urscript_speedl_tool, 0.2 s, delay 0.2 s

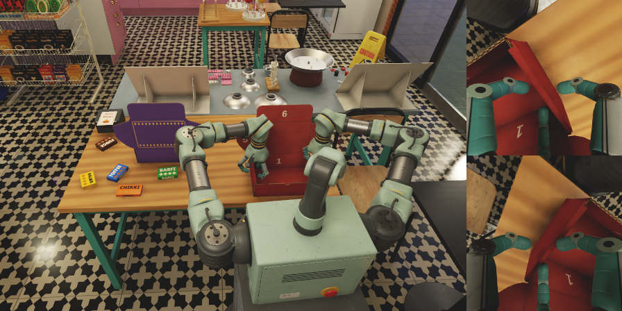R 350 904 929, -2 100 1, -100 -1 -8, 44, tips 0 -31 132, 27 13 128, -27 13 128. L 100 920 911, -3 100 0, -100 -3 -7, 49, tips 0 31 133, 28 -18 134, -28 -18 134. Base. Camera 985, 1 67 74, 100 -1 0

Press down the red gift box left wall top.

speedl(in_tool([0.000, 0.000, 0.000, 0.00, 0.00, 0.00]), a=5) # right
rq_move(166) # right
set_thumb([0.000, 0.000, 0.000]) # right
set_index([0.002, 0.008, 0.011]) # right
set_middle([-0.004, 0.007, 0.007]) # right
speedl(in_tool([0.000, 0.000, 0.000, 0.00, 0.00, 0.00]), a=5) # left
rq_move(172) # left
set_thumb([0.000, 0.000, 0.000]) # left
set_index([0.000, 0.000, 0.000]) # left
set_middle([0.000, 0.000, 0.000]) # left
set_base([0.000, 0.000, 0.00])
